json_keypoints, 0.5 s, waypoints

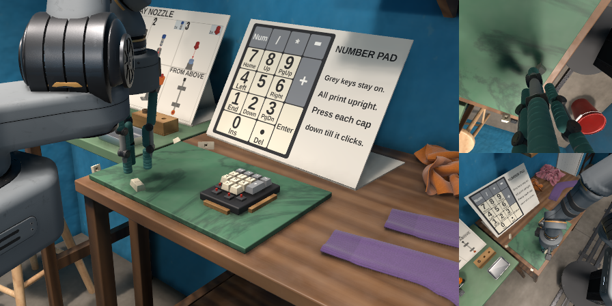R 438 41 842, 1 0 -100, -54 -84 -1, 28. Camera -237 -482 1197, 83 41 -37, 44 -90 1
{"arm": {"points": [437.2, 40.1, 962.2, 450.7, 60.6, 842.4, 425.1, 20.4, 842.1]}}

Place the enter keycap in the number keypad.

{"arm": {"points": [441.0, 43.9, 934.8, 453.4, 64.7, 814.9, 427.7, 24.6, 814.8]}}
